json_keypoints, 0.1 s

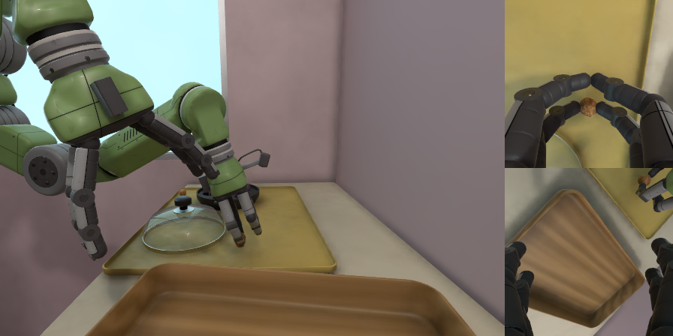R 425 -124 177, 35 13 -93, 80 47 37, 126, tips 18 -74 147, 18 74 147, -18 74 147, -18 -74 147. L 568 40 49, 32 -5 -94, -14 -99 0, 0, tips 18 9 144, 18 -6 143, -18 -17 146, -18 16 146. Base. Camera 476 -438 272, 21 96 -20, 98 -21 -2
{"right": {"points": [383.3, -139.5, 287.8, 367.0, -158.5, 149.6, 483.8, -89.2, 203.4], "thumb": [18.4, -73.8, 146.7], "index": [18.4, 73.7, 146.7], "middle": [-18.4, 73.7, 146.7], "ring": [-18.4, -73.6, 146.7]}, "left": {"points": [528.9, 46.0, 162.4, 566.2, 29.9, 49.0, 569.1, 49.7, 49.0], "thumb": [18.4, 8.6, 143.7], "index": [18.4, -5.7, 142.6], "middle": [-18.4, -16.5, 146.4], "ring": [-18.4, 15.6, 146.2]}, "base": [0.0, 0.0, 0.000]}

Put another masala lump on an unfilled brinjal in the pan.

{"right": {"points": [383.2, -139.5, 287.8, 366.9, -158.7, 149.6, 483.6, -89.3, 203.4]}, "left": {"points": [527.7, 75.8, 190.4, 565.2, 61.8, 76.9, 567.6, 81.7, 77.0], "thumb": [18.4, 7.8, 143.4], "index": [18.4, -4.5, 142.2], "middle": [-18.4, -2.6, 141.1], "ring": [-18.4, 2.0, 140.9]}}
